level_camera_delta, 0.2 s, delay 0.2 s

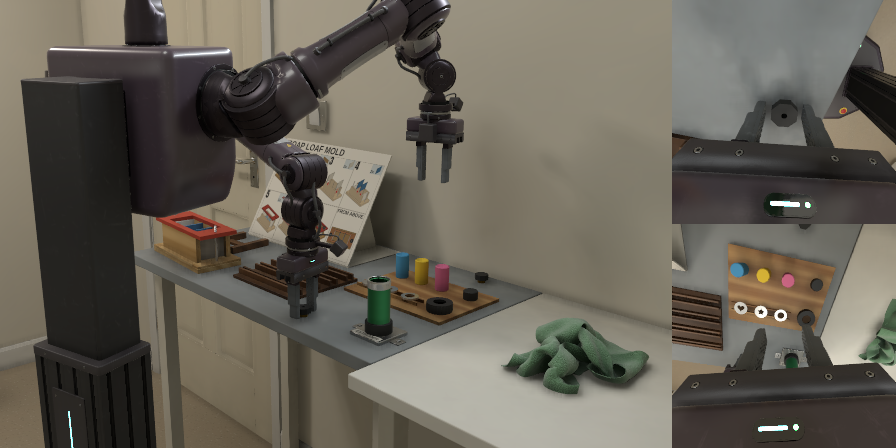R 205 298 1536, 0 100 0, 85 0 -53, 43. L -68 553 1425, -1 100 0, -60 0 -80, 43. Base. Camera 570, 0 25 97, 100 0 0

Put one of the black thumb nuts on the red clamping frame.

R500500500 L500500499500500500463 B500500500
